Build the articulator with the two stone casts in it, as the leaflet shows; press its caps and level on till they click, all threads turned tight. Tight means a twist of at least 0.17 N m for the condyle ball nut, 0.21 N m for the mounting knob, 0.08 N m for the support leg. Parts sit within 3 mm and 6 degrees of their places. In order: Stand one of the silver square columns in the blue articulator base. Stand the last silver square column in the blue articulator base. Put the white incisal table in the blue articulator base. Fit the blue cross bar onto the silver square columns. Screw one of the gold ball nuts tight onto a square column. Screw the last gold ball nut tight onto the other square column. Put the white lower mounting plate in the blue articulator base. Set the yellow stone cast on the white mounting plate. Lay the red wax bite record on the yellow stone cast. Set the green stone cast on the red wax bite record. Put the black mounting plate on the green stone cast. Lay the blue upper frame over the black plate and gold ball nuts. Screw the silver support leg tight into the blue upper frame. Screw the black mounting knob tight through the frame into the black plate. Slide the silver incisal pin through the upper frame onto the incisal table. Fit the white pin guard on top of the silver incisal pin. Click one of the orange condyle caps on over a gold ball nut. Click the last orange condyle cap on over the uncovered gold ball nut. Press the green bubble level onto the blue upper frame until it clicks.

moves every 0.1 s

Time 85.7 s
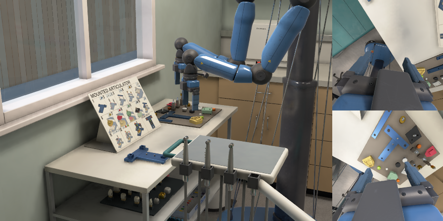C517 R522644838500600500461500592094e593609809 L529644733500600500461500592094e606601715

hold
B500500498
B500499492
B500498485
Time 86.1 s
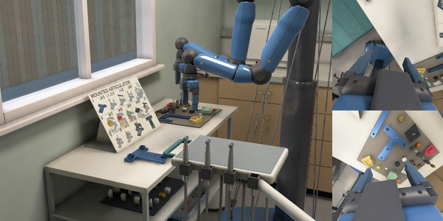C517 R523644840500600500462500593094e593609810 L529644735500600500462500593094e605601716

B500498478
B499497471
B499496463
B499495457
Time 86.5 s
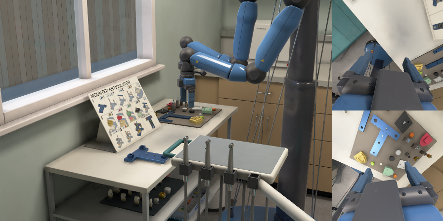C517 R531644853500600500472500596094e597609815 L526644748500600500472500596094e601601720

B500494451
B499494445
B499494439
B499493434
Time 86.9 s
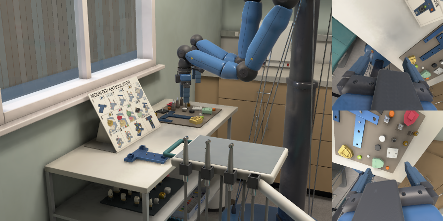C517 R545644871500600500487500599094e606609824 L524644768500600500487500599094e593601730

B499492431
B498492427
B498492424
B499491422
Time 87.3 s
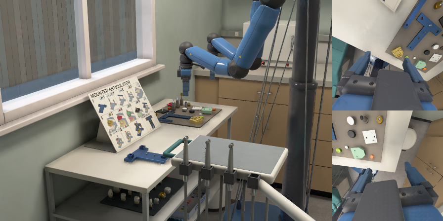C517 R575644895500600500513500599094e620609834 L528644801500600500513500599094e586601745

B499491420
B498491419
B498492419
B499492419
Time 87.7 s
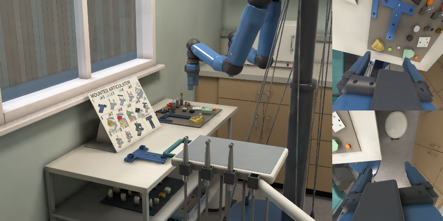C517 R609644911500600500537500593094e637609841 L540644832500600500537500593094e582601763

B499491421
B498491423
B498492425
B499493428
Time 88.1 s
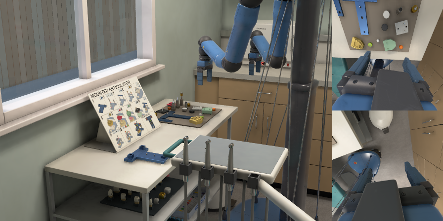C517 R640644918500600500556500583094e655609843 L556644855500600500556500583094e583601781

B499493432
B499493437
B499493442
B499494447
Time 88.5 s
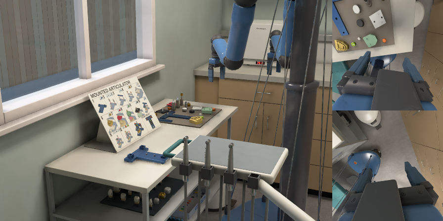C517 R673644918500600500573500569094e670609842 L578644874500600500573500569094e587601795

B499495453
B500496460
B500496467
B500497474
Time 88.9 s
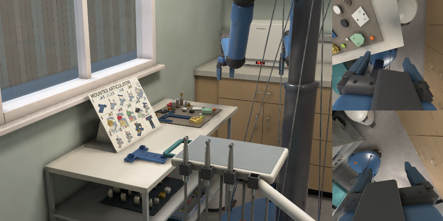C517 R691644914500600500580500560094e679609839 L591644883500600500580500560094e591601804

B500498480
B500499488
hold
hold
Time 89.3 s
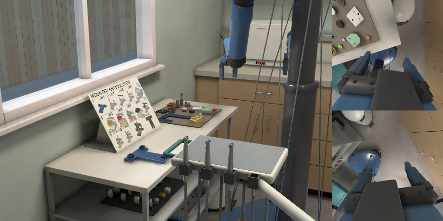C517 R695644913500600500582500557094e682609838 L594644885500600500582500557094e592601806

hold
R500501500 L500501500
R500507500e500507500 L500507500e500507500
R500514500e500515500 L500514500e500515500
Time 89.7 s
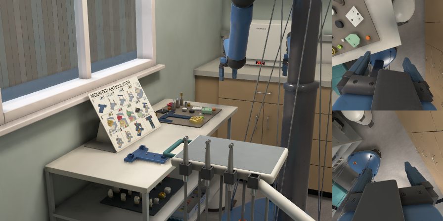C517 R695645913500600500582500557094e681610838 L594645885500600500582500557094e592602806

R500520500e500520500 L500520500e500520500
R500524500e500521499 L500524500e500521499
R500525500e500521498 L500525500e500521499
R500522500e500520499 L500522500e500520500
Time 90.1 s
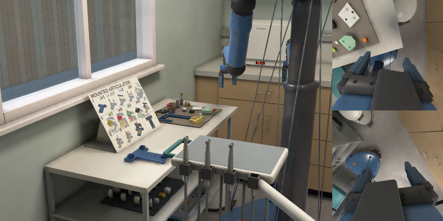C517 R695656913500600500582500557094e681619838 L594656885500600500582500557094e592611806

R500519499e500520500 L500519500e500520500
R500519499e500520500 L500519499e500520500
R500519500e500520500 L500519499e500520500
R500519500e500520501 L500519500e500520500
